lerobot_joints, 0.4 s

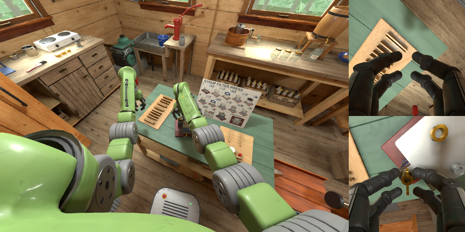R joints -30 45 19 30 142 114 -75, 595 100 151, 0 0 -100, -39 -92 0, 19, tips 18 -18 146, 18 17 146, -18 18 146, -18 -16 146. L joints 21 16 53 43 58 -145 -26, 564 382 219, 0 0 -100, -46 89 0, 14, tips 18 15 146, 18 -15 146, -18 -15 147, -18 15 147. Torso joints 798. Base. Camera 107 20 836, 58 14 -80, 24 -97 0
{"right_j1.pos": -30.1, "right_j2.pos": 44.9, "right_j3.pos": 18.8, "right_j4.pos": 29.7, "right_j5.pos": 142.1, "right_j6.pos": 114.4, "right_j7.pos": -75.0, "right_grip.pos": 15, "right_thumb_x.pos": 18.3, "right_thumb_y.pos": -17.9, "right_thumb_z.pos": 145.9, "right_index_x.pos": 18.4, "right_index_y.pos": 16.6, "right_index_z.pos": 145.9, "right_middle_x.pos": -18.4, "right_middle_y.pos": 17.7, "right_middle_z.pos": 146.0, "right_ring_x.pos": -18.4, "right_ring_y.pos": -16.1, "right_ring_z.pos": 146.1, "left_j1.pos": 20.8, "left_j2.pos": 15.9, "left_j3.pos": 52.9, "left_j4.pos": 42.7, "left_j5.pos": 57.6, "left_j6.pos": -144.7, "left_j7.pos": -26.1, "left_grip.pos": 11, "left_thumb_x.pos": 18.5, "left_thumb_y.pos": 15.0, "left_thumb_z.pos": 146.3, "left_index_x.pos": 18.4, "left_index_y.pos": -15.3, "left_index_z.pos": 146.5, "left_middle_x.pos": -18.4, "left_middle_y.pos": -15.4, "left_middle_z.pos": 146.7, "left_ring_x.pos": -18.4, "left_ring_y.pos": 14.6, "left_ring_z.pos": 146.7, "t1.pos": 798.2, "forward.pos": 0.0, "left.pos": 0.0, "turn_left.pos": 0.0}

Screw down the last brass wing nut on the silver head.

{"right_j1.pos": -30.0, "right_j2.pos": 45.0, "right_j3.pos": 18.4, "right_j4.pos": 29.7, "right_j5.pos": 142.5, "right_j6.pos": 113.9, "right_j7.pos": -74.8, "right_grip.pos": 10, "right_thumb_x.pos": 18.3, "right_thumb_y.pos": -12.9, "right_thumb_z.pos": 146.8, "right_index_x.pos": 18.4, "right_index_y.pos": 12.5, "right_index_z.pos": 146.6, "right_middle_x.pos": -18.4, "right_middle_y.pos": 13.8, "right_middle_z.pos": 147.1, "right_ring_x.pos": -18.4, "right_ring_y.pos": -13.1, "right_ring_z.pos": 146.6, "left_j1.pos": 20.8, "left_j2.pos": 15.9, "left_j3.pos": 52.9, "left_j4.pos": 42.6, "left_j5.pos": 57.6, "left_j6.pos": -144.7, "left_j7.pos": -26.1, "left_grip.pos": 11, "left_thumb_x.pos": 18.5, "left_thumb_y.pos": 14.4, "left_thumb_z.pos": 146.3, "left_index_x.pos": 18.4, "left_index_y.pos": -16.0, "left_index_z.pos": 147.0, "left_middle_x.pos": -18.4, "left_middle_y.pos": -15.1, "left_middle_z.pos": 146.6, "left_ring_x.pos": -18.4, "left_ring_y.pos": 14.5, "left_ring_z.pos": 146.0, "t1.pos": 798.2, "forward.pos": -0.1, "left.pos": 0.0, "turn_left.pos": 0.0}
